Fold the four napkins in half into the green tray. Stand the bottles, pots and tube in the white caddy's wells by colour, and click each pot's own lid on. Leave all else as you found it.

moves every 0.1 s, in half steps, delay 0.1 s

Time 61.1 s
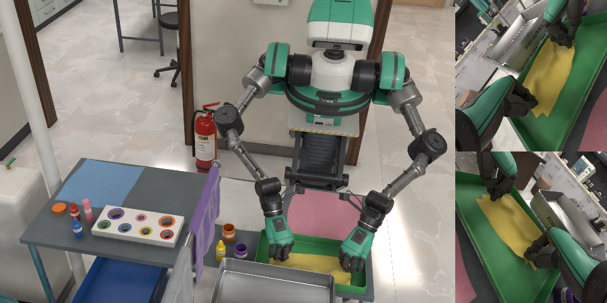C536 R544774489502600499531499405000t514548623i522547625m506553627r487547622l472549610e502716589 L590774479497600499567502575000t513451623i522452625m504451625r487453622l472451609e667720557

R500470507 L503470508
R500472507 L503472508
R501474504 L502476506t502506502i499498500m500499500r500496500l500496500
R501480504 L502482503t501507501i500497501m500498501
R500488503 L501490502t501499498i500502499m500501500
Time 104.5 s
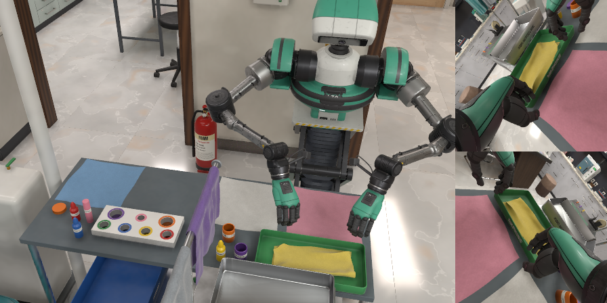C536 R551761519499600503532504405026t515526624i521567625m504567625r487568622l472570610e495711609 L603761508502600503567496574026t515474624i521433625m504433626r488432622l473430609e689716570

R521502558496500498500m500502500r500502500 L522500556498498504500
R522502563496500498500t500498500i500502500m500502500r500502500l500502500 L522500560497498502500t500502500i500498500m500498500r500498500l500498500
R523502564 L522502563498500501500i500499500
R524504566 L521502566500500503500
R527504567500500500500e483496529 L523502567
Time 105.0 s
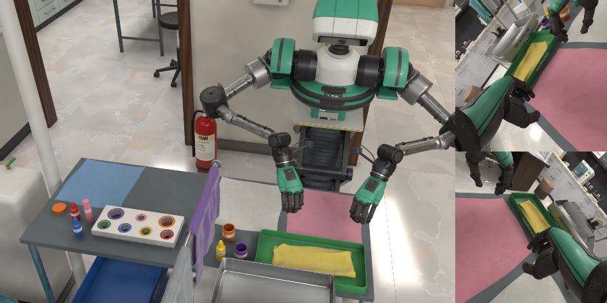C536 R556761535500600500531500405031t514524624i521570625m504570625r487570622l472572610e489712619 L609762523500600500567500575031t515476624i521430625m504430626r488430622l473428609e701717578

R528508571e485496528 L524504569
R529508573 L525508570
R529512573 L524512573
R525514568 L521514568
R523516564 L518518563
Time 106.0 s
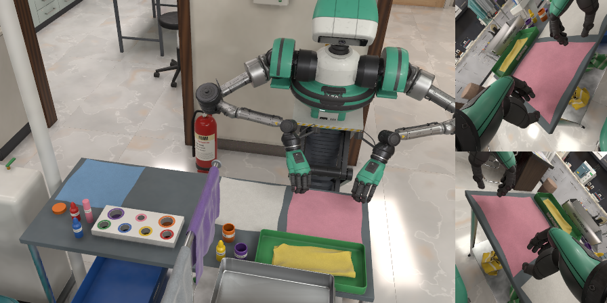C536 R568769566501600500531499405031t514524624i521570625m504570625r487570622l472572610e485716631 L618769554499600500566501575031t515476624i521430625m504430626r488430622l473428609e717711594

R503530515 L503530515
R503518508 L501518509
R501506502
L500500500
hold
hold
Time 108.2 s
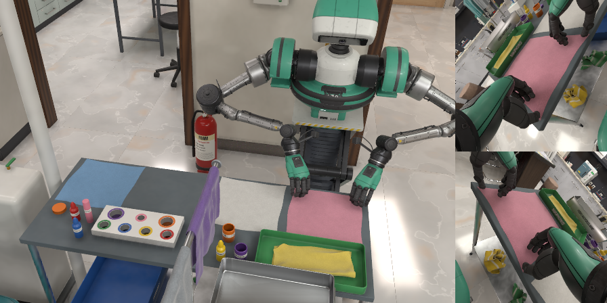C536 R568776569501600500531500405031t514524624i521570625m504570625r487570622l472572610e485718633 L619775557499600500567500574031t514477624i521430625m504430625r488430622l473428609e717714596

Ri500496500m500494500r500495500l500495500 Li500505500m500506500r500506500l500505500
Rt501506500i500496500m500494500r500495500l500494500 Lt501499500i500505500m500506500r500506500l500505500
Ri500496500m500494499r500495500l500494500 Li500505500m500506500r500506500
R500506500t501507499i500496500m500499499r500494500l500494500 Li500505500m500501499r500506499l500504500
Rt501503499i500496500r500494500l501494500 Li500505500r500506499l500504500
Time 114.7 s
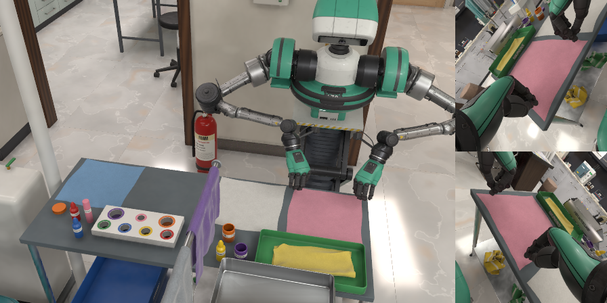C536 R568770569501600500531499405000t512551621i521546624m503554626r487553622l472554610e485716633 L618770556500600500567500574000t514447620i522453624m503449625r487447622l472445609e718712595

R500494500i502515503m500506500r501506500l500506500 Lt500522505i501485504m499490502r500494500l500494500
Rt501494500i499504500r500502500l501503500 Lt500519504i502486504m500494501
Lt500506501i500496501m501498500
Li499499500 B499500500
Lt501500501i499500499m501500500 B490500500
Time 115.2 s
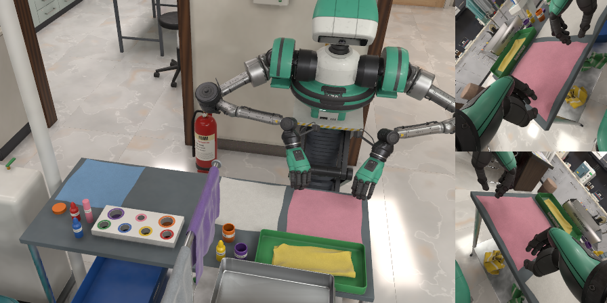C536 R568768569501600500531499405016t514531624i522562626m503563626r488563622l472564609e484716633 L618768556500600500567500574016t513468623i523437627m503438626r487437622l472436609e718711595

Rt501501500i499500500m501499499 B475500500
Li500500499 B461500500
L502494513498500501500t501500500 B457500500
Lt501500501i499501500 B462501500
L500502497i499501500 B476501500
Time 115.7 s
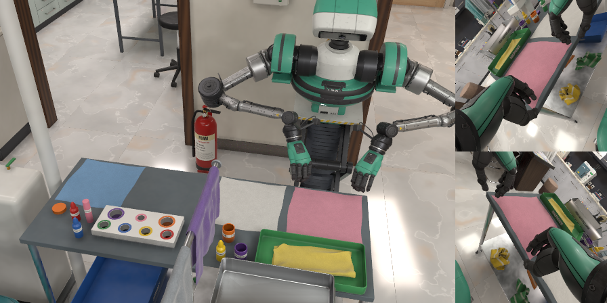C536 R571768583501600500531499405016t515531624i521562625m504562625r487563622l473564609e487716646 L621768570499600500567500574016t514469624i522437626m504438626r487437622l472436609e721711609

hold
hold
hold
hold
hold
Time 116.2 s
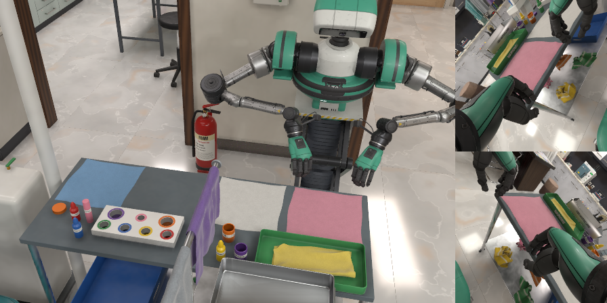C536 R572769587501600500531500405015t515532624i521562625m504562625r487563622l473564609e489716652 L623769575499600501567500574016t514469625i521438626m504438626r487437622l472436609e722711614

hold
hold
hold
hold
hold
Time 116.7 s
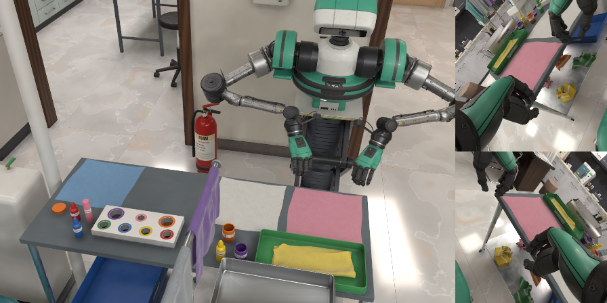C536 R573768588501600500531499405015t515532624i521562625m504562625r487563622l473564609e489716652 L623769576499600501567500574016t514469625i521438626m504438626r487437622l472436609e722711615

R500498503492504499500t500496500i500503500m500504500r500503500l500504500 L501498504493496505500t501501500i500498500m500498500r500499500l500498500
R500500503484508499500t500491500i500509500m500510500r500509500l500509500 L501500502487492509500t501507500i500492500m500493500r500493500l500492500
R500502503479510498500t500486500i500514500m500514500r500514500l500514500 L501500502482490510500t500512500i500487500m500488500r500489500l500488500
R500502503478512496500t500486500i500514500m500514500r500514500l500514500 L502500503481488511500t500516500i500484500m500485500r500485500l501487500
R500502503476512497500 L501502502479488512500r500489500l501491500
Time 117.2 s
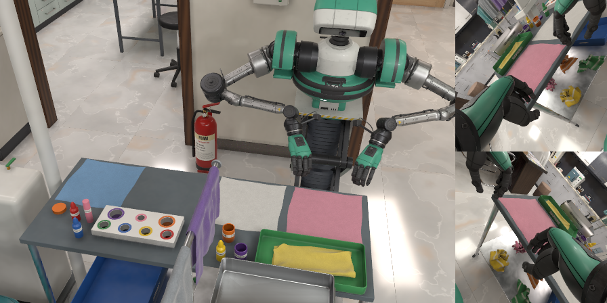C536 R573768588502599490526490404033t515523624i521571625m504572625r487572622l473574610e488717655 L623769576495600493563509577030t515475625i521430626m504431626r487430622l472428609e724711617

R501500502476512497500 L500502500484492509500l500494500
R500500500484508499500
R500500500493504500500
hold
hold
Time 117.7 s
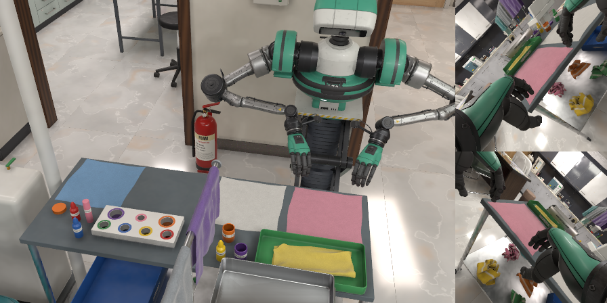C536 R572768588503597474518474405051t515514624i521580625m504580625r487580622l473582610e489720659 L623769575490598482557521579052t515487625i521419626m504420626r487420622l473417609e725712620

R498502494499502498500 L499500496498498504500
R496504488496504498500 L498502490496494505500
R496506483493506497500 L498504487495492506500
R496508481490506497500 L495506486493492507500
R497508478488508496500 L494506485491492509500
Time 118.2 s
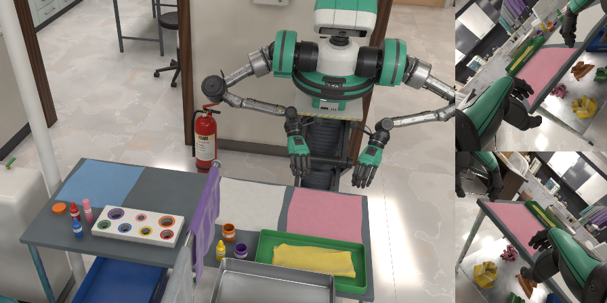C536 R572769586503596472515472405051t515514624i521580625m504580625r487581622l473582610e489721659 L622769573487597479554524581052t515487625i521419626m504420626r487420622l473417609e725713620

R495510479488510496500 L496508483489490508500
R495512482486510498500 L497510485487490509500
R497512485486510498500 L496510488487490509500
R499512488484510499500 L496510491484488509500
R499514491484510499500 L497512492484488509500
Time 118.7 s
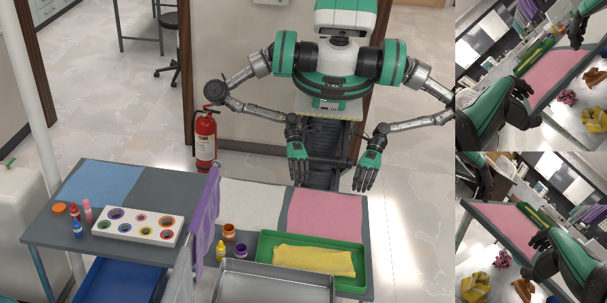C536 R571772580503592461506461408051t515514624i521580625m504580625r487581622l473582610e492726660 L621771569482593468545537582052t515487625i521419626m504420626r487420622l473417609e723718621

R500514493483510500500 L497512495484488509500
R500514493484510501500 L498514494483490507500
R500516493486508500500 L497516492483492507500
R498516494486506500500e510514498 L499518491485492506500
R498520494486504500500 L498520494486496505500
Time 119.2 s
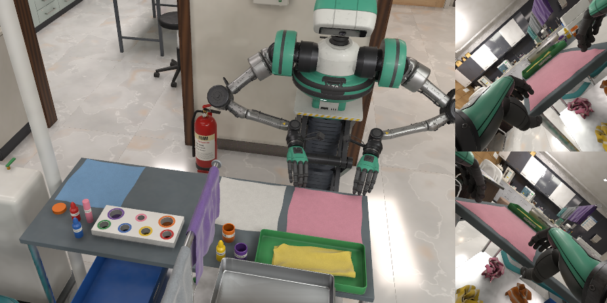C536 R571775577500586449499449414051t515514624i521580625m504580625r487581622l473582610e495732661 L620774567480587454534550579052t515487625i521419626m504420626r487420622l473417609e720725624

R498520494488502501500 L498522497487498506500
R499524496490500500500 L499524496489500505500
R499524496491498501500 L499526496492500503500
R500516497 L500516497496500501500
hold
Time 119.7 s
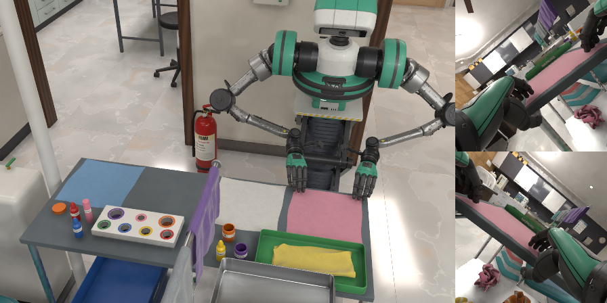C536 R570781575498579439498439421051t515514624i521580625m504580625r487581622l473582610e497735661 L620781565477579444529561574052t515487625i521419626m504420626r487420622l473417609e718730626

L500502500
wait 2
R500504500 L500502500500500500500
R500506500 Li500501499
R500506500500500500500i501500500m500499501
Ri501499500
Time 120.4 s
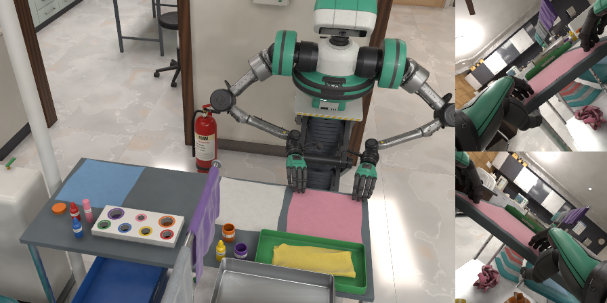C536 R570781575498579438498438421052t515514624i521581625m504581625r487581622l473582610e498735661 L620781565477579443529562573053t515487625i521419626m504419626r487420622l473417609e718731627

hold
Lm501501499
Ri500498500
Rm500498500 L499502498i499501500
hold
Lm500501500
Ri500498500m500497500 Li500501501
hold
Ri500497500
Lm500501501
R500504500 L500502500
R500504503 L502502503
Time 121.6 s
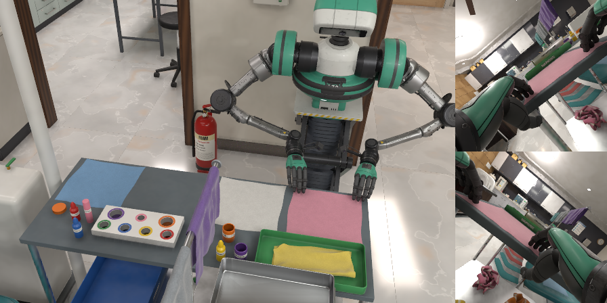C536 R570781576498578438498438422052t515513624i521581625m504581625r487581622l473582610e498735661 L620781565477579443529562573052t515487625i520420626m504420625r487420622l473417609e718731627

R502506506m500497500 L502504506i501501500
R500506507i499497500 L502502506
R501504509m500496500 L500502507m499502499
R501504509m500495500 L501502509i500503499e502496496
R501504509i500496500m500494499 L501502509
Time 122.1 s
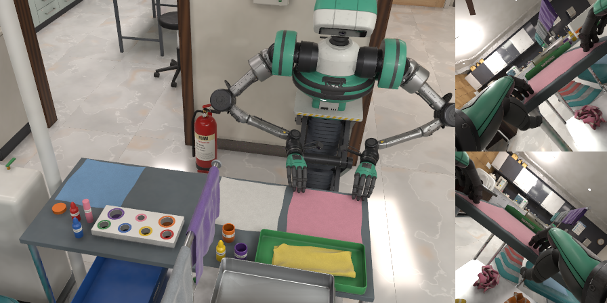C536 R571782577498578438498438422053t515513624i520581625m504583626r487581622l473582610e498735662 L620781566477579443529562573054t515487625i521418626m504418626r487420622l473417609e718731627

R501504509 L503502508
R501504509m500493499 L503502508i500504500
R501504509 L503502508m501503500
R502504510i501495500m501493499 L503500508
R502504510m501492498 L503502508i500504500
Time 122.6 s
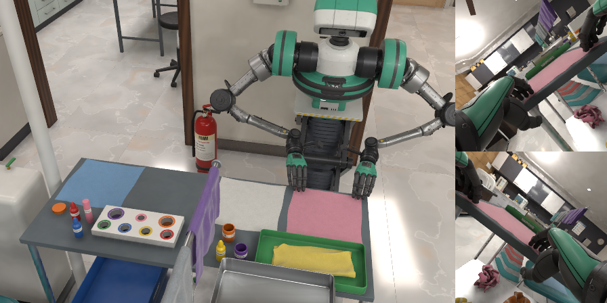C536 R571782578498578438498438422053t515513624i521581626m503582626r487581622l473582610e498735663 L620781568477579443529562573054t515487625i521419625m504418626r487420622l473417609e719730627

R501504509 L500502507m500504499
R501506509i500495499 L501502509
R502506510 L501502509i500504500
R502506510 L503502508
R502504510m500492499 L503502508
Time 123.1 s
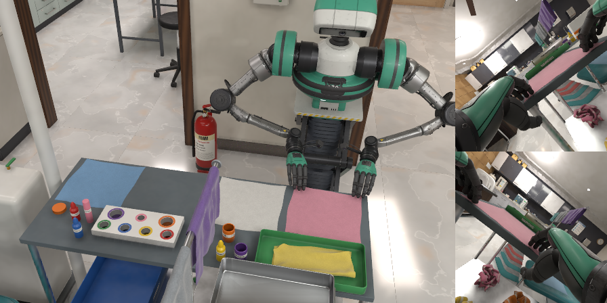C536 R571782580498578438498438422052t515513624i521580625m504581625r487581622l473582610e497735663 L621781569477579443529562573053t515487625i521419625m504419625r487420622l473417609e719730628

R502504510 L503502508
R502506510 L503502508m501504499
R502506510 L501502509i499504499
R502506510m500492498 L501502509
R502506510 L501502509
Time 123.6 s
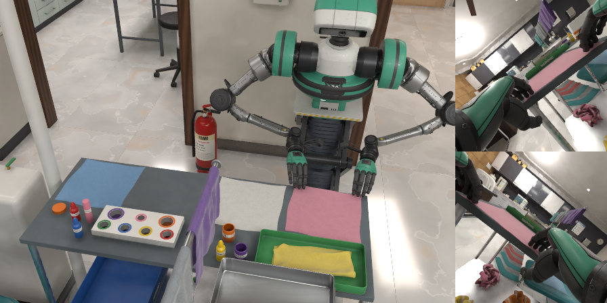C536 R572781581498578438498438422052t515513624i521580625m504581626r487581622l473582610e497735664 L621781571477579443529562573052t515487625i521420625m504420625r487420622l473417609e720730628

R502506510i499497500 L501502509
R502506510 L501502509i500503500m500503500
L502502506m499503500
hold
hold
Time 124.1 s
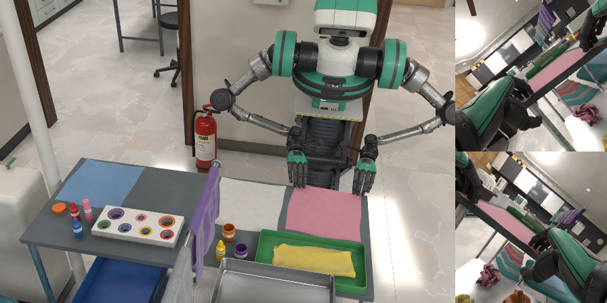C536 R572781583498578438498438422052t515513624i520580625m504581625r487581622l473582610e497736665 L621781573477579443529562573052t515487625i520420625m504420625r487420622l473417609e720729629

R500496503 L500494500i501503501
R497488500 L499488496
R498486490i501497500m500493499 L495486482m500502500
R497490478i501502500m500499500 L488488469i500498500m500498501
R495498472m500505501e502496482 L485496461
R494504470i500503500m500507501 L488504462m500498500
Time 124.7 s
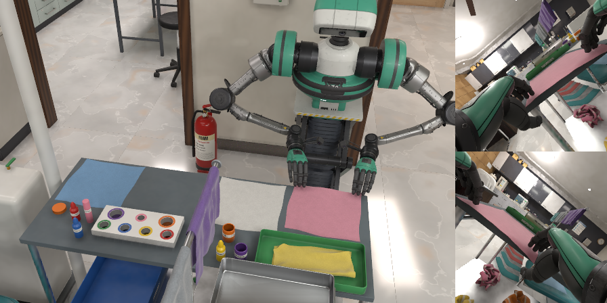C536 R572779581498579439498438421047t515513624i521577625m504573624r487581622l473582610e497735664 L620779569477579443529561573050t515487625i521422626m504422625r487420622l473417609e719729628

R496508481m500505501 L493508476
R498510494 L497510492
R501510502 L500510500
R501508502m500501500 L501510502
R501506502 L500506503
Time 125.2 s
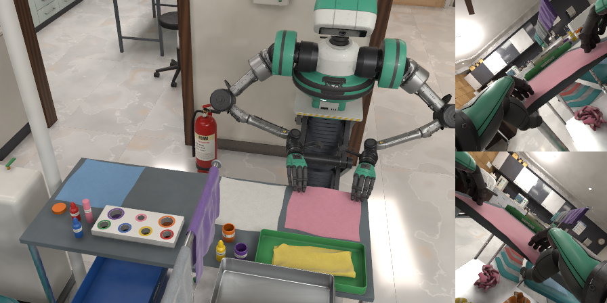C536 R571781577498579438498438421052t515514624i521580625m504580625r487581622l473582610e498735662 L618781564477579443529562573052t515487625i521420626m504420625r487420622l473417609e717732626

R501506502 L501506504
R500506503 L502504506
R501504504 L502504506m501502500
R501504504i500498500m501498500 L502504506i500502499
R501504504m501497500 L501502509i500503499
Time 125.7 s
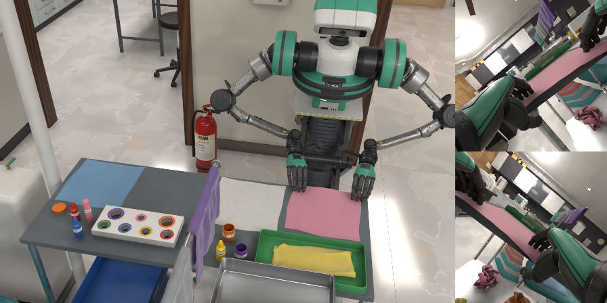C536 R571782577498578438498438422054t515514624i521582625m504582625r487581622l473582610e498735662 L619782565477578443529562573054t515487625i521418626m504418626r487420622l473417609e717732627

R502504506i500497500 L502502510m501504499
R503504508i500496500m500496500 L504502509i500503500
Rm500495500 L503504508m500505500
R500504507i500496500m500494500 L503504508m500504500
R500504507i500496501 L503504508i499504500
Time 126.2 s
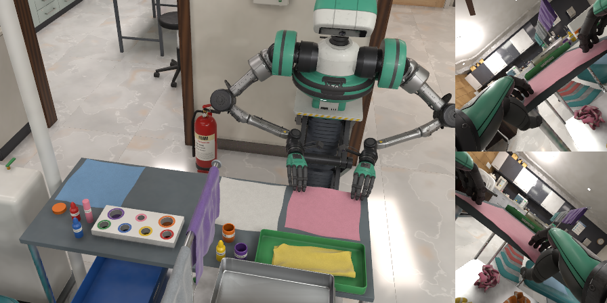C536 R571782578498578438498438422054t515513624i521582625m504583626r487581622l473582610e498735662 L619781566477578443529562573054t515487625i521418625m505418625r487420622l473417609e718731627

R500504507i500496500m500493499 L501504509m499506499
R500504507i500495500 L501504509
R501504509m500493499 L504504509
Rm500493499 L504504509i500505500m500506499
R503506508 L504504509m500507499
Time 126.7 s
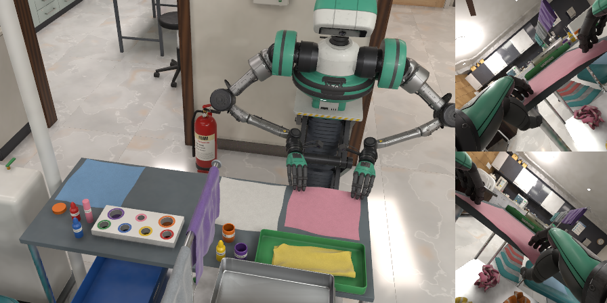C536 R571782579498578438498438422053t515513624i521581626m504582626r487581622l473582610e498735663 L619781568477578442529562573054t515487625i520419625m504418626r487420622l473417609e718731628

R501506509i499495499m500493498 L502504510i501505500
Rm500492498 L502504510
R501506509 L502504510
L501504509m501506498
hold
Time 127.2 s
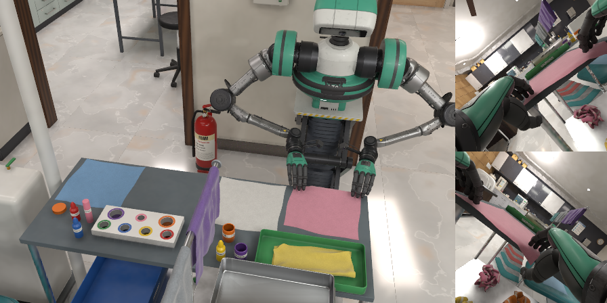C536 R571781580498578438498438422052t515513624i521580625m504581625r487581622l473582610e498735663 L620781569477578442529562573053t515487625i521420625m503419626r487420622l473417609e719731628

Ri500496500
Rm501492498 Lm501505499
hold
Li499504499
Ri500496500m500492499 L502506506
R500506503 L501506509
R500506500 L501504509m500505500
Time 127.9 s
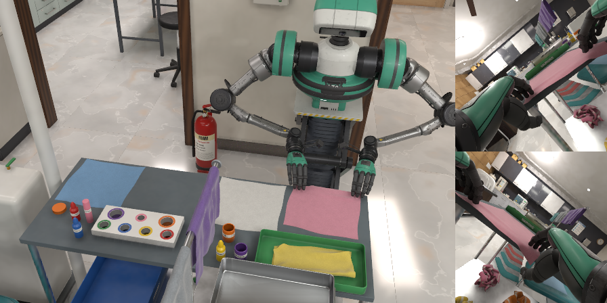C536 R571781580498578438498438422052t515513624i521580625m504581625r487581622l473582610e498735664 L620781570477578442529562573052t515487625i521420625m504420625r487420622l473417609e719731629

R499506498 L501504509
R499506498
R498508497 L502506506i500503500
R498508497i501498500 L503506508i500503501
R498508497 L503506508
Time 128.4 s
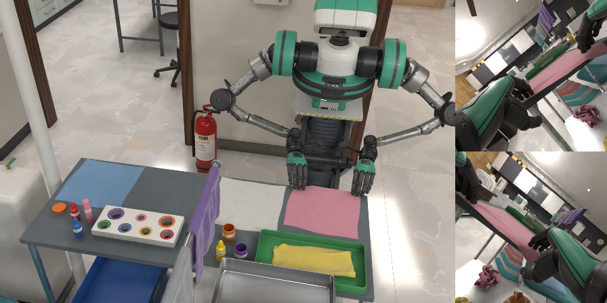C536 R571781579498578438498438422050t515513624i521578625m504579625r487581622l473582610e498735663 L620781571477578442529562573052t515487625i521420625m504420625r487420622l473417609e719731629

R498508494i501500500m500495500 L502506506
R498508494i500501500m500496500 L502506506
R498510494m500497500 L500506507
R497510492i499502500m500499501 L500506507
L502504506e502496496
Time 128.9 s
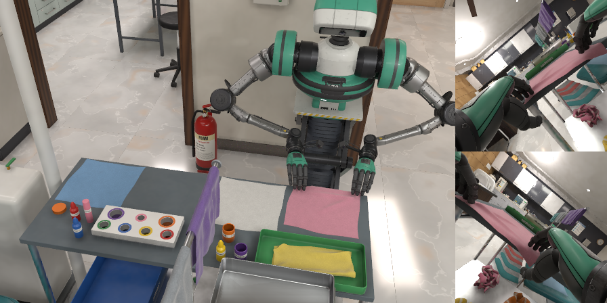C536 R571781579498578437498437422049t515513624i521578625m504576624r487581622l473582610e498735663 L621781572477578442529562573053t515487625i521420626m504419626r487420622l473417609e719730630

R495510493i500502500m499501502 L502504506i501503499e502494496
Rm499503502 Lm500505498
hold
R497510495m500504502 L501506502
Rm500504503
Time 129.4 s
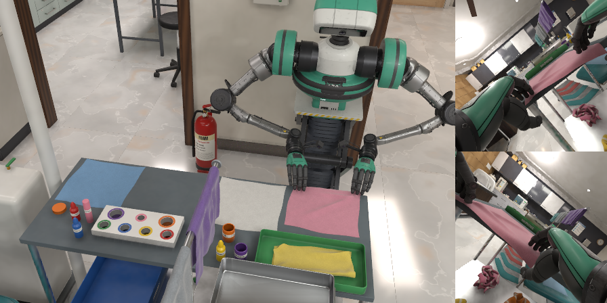C536 R571781578498578437498437422050t515513624i521580625m504577624r487581622l473582610e498735663 L621781573477578442529562573052t515487625i522421625m504420625r487420622l473417609e719730629

Rm500504503 Li500501500
Rm500504502 Lm500505500
hold
Li499501500
hold
hold
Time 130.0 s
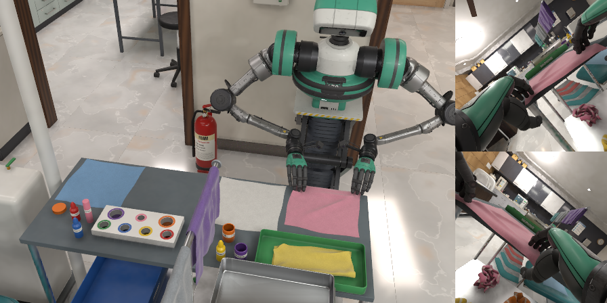C536 R571782578498578438498438422053t515513624i521581625m504582626r487581622l473582610e498735663 L621781573477578442529562573052t515487625i521421625m504419625r487420622l473417609e719730629

hold
Li500500501
Ri500499500m500500501
hold
Rm500499500
Li500500499
R500500500 L499500498i500499499m501506499
R501492502t500502500i500498500m500498500r500498500 L500494497t500499500i500502500m501504500r500502500l500501500
R500490500t500503500m500499499r500495500l500495500 L498490490t500497499i500501500m500502499r500505500l500506500
R499492496t501508500i500496500m500498499r500495500l500494500 L496492481t500492499i500504500m500501500r500506500l500506500
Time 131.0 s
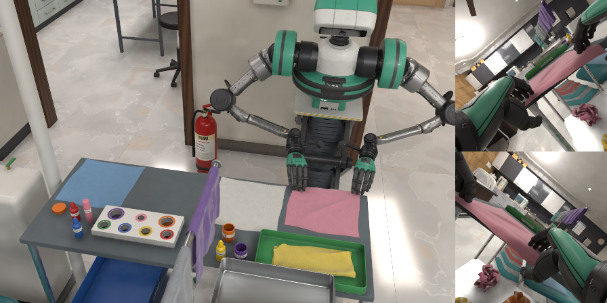C536 R571781578498579438498438421051t515514624i521580625m504581626r487580622l473582610e498735663 L621781573477579443529562573051t515487625i521421625m504422625r487420622l473418609e720729629

R498496494t500503500m500496500r500497500l500499500 L498494477t500497500m500502500r500502500l500502500
R498496494t500503500m500498500r500497500l500497500 L498496477t500498500i500501500m500501500r500504500l500503500
R497496495t500499500r500499500l500501500 L498496480t500494500i500504500m500503500r500504500l500504500
R498496497t500503500i500495500m500495500r500496500l500497500 L497496482t500497500m500503500l500503500
R499496498m500495500r500496500l500497500 L499496488t500496500i500505500m500504500r500502500l500502500
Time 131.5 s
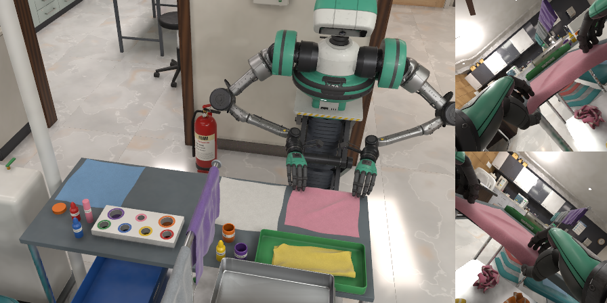C536 R570780576498579439498439421042t515519624i521576625m504577625r487574622l472577610e497734662 L620779567477579443529561573038t515479624i521426625m504425625r487428622l472426609e719729627

R500496500t500504500i500495500m500495500r500495500 L500496493t500497500i500504500m500504500r500503500l500503500
R500496503t500503500i500495500m500495500r500496500l500497500 L500496497t500496500i500504500m500504500r500503500l500504500
R500496503t500503500i500495500m500495500r500496500l500496500 L501496502t500496500i500504500m500504500r500504500l500504500
R501496504t500503500i500495500m500495500r500496500l500496500 L501496504t500496500i500504500m500504500r500504500l500504500
R501498504t500503500i500495500m500495500r500496500l500495500 L501496504t500496500i500505500m500504500r500504500l500504500
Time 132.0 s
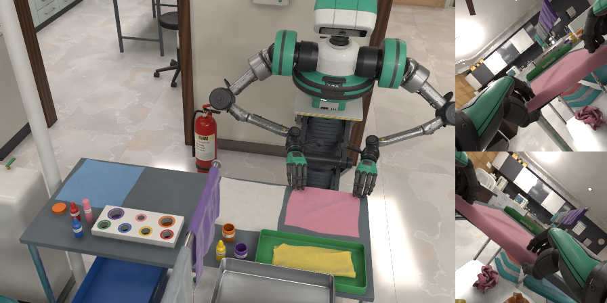C536 R570778577498579438498438421029t515524624i521567625m504568625r487567622l472571610e497734662 L620778566477579443529562573027t515474624i521433625m504431625r487433622l472431609e719729627

R501498504t500504500i500496500m500495500r500496500l500495500 L501496504t500496500i500505500m500504500r500504500l500504500
R501496504t499505500i500496500m500495500r500496500l500494500 L501496504t499496500i500505500m500504500r500504500l500504500
R502496506i500496500m500495500r500496500l500494500 L502496506t499496500i500504500m500504500r500504500l500504500
R502496506t500504500i500496500m500495500r500496500l500495500 L502496506t500496500i500504500m500504500r500504500l500504500
R502496506t500504500i500496500m500496500r500496500l500496500 L501498504t500496500i500504500m500504500r500504500l500504500
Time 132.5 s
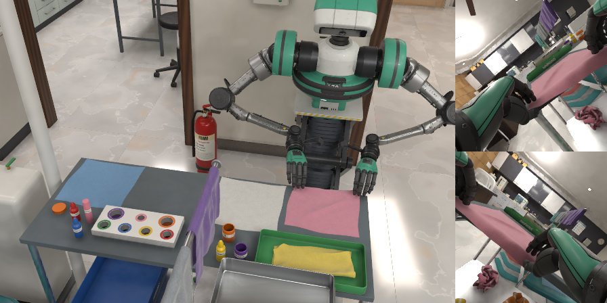C536 R571778578498579439498438421016t515530624i521561625m504561625r487561622l472564610e497734663 L620777567477579443529562573015t515469624i521439625m504437625r487439622l472437609e719728627

R502496506t500504500i500496500m500496500r500496500l500496499 L501498504t500496500i500504500m500504500r500504500l500504500
R502498506t500504500i500495500m500495500r500494500l500494499 L502496506t500496500i500505500m500504500r500506500l500506500
R501498504t500504500i500494500m500495500r500494500l500494500 L502496506t500496500i500505500m500505500r500506500l500506500
R500498503t500504500i500494500m500495500r500494500 L501498504t500495500i500506500m500505500r500506500l501506500
R500498503t500504500i500494499m500494500r500494500l501495500 Lt500494500i500508499m500505500r500506500l501506500
